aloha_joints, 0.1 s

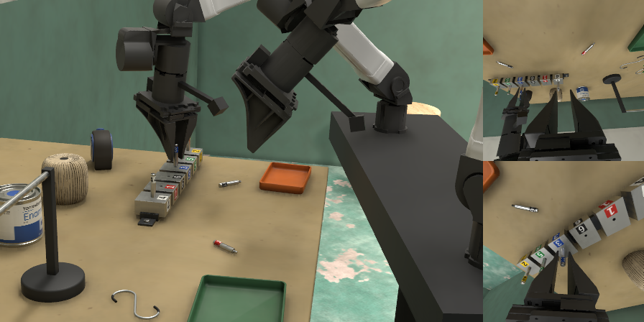R joints 23 50 59 68 99 75, 489 -99 57, 11 -13 -99, 79 62 0, 18. L joints 40 -2 120 28 109 26, 359 98 143, 62 -9 -78, 14 99 0, 24. Camera 419 1121 461, -4 -95 -32, -100 2 4
[0.701, -0.043, 2.092, 0.488, 1.909, 0.450, 0.32, 0.408, 0.872, 1.031, 1.192, 1.735, 1.311, 0.24]

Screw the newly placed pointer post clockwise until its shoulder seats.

[0.701, -0.043, 2.092, 0.488, 1.909, 0.450, 0.32, 0.412, 0.872, 1.032, 1.129, 1.699, 0.872, 0.24]
